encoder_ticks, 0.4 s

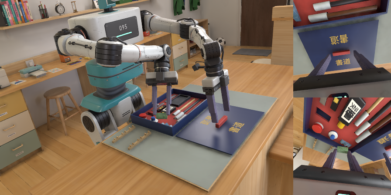R joints 88 10 -105 105 -109 109 -22, 419 -120 86, 27 -52 -81, 89 46 0, 44. L joints 83 0 -92 47 80 -78 -132, 611 17 58, 14 0 -99, 0 100 0, 96. Torso joints 365. Base. Camera 1000 -792 554, -64 66 -41, 75 65 -14
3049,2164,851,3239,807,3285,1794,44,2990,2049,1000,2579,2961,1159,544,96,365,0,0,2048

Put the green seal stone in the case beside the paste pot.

3111,2042,795,3212,1024,3241,2065,34,2995,2048,999,2580,2961,1161,546,96,359,0,0,2048
